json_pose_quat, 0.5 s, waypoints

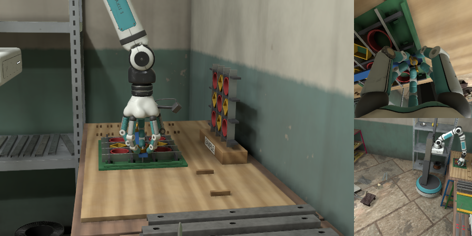R 519 -43 68, 0 0 -100, -97 -26 0, 32, tips 0 -24 144, 25 -11 146, 16 21 145, -12 17 143, -19 -7 143. Base. Camera 396 -1246 414, 18 96 -21, 98 -18 1
{"arm": {"position": [0.519, -0.043, 0.068], "rotation": [0.002, -0.794, 0.608, 0.000], "gripper": 0.032, "thumb": [0.000, -0.024, 0.144], "index": [0.025, -0.011, 0.146], "middle": [0.016, 0.021, 0.145], "ring": [-0.012, 0.017, 0.143], "little": [-0.019, -0.007, 0.143]}, "base": [0.000, 0.000, 0.000]}

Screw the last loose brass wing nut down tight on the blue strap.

{"arm": {"position": [0.520, -0.045, 0.069], "rotation": [0.000, -0.967, 0.255, -0.002], "gripper": 0.056, "thumb": [0.000, -0.036, 0.147], "index": [0.035, -0.012, 0.147], "middle": [0.021, 0.028, 0.146], "ring": [-0.021, 0.029, 0.147], "little": [-0.033, -0.011, 0.146]}, "base": [0.000, 0.000, -0.001]}
